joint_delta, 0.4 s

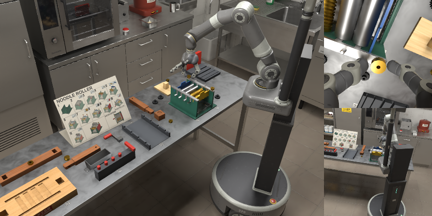R joints -20 27 -29 109 1 57 -28, 568 -31 1024, 0 -1 -100, 100 -6 0, 30, tips 0 -28 176, 30 125 157, 0 25 178, -30 120 161. Torso joints 816. Base. Camera 1 1775 2115, 32 -74 -59, -92 -40 1

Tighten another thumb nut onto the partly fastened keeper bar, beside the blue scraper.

R599483618500438487097488t500507498i500497503m500488496r500502498 B500500500
